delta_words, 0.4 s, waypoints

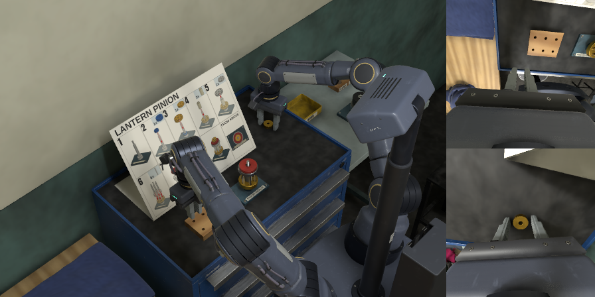R 101 1489 1547, 0 100 -1, -86 0 52, 45. L -118 1342 1069, 0 100 0, 72 0 69, 15. Base. Camera 1504, -2 72 69, 100 3 0

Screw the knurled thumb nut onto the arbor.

R right 0 close 40 L right 0 tipaway 0 close 1 B500500500
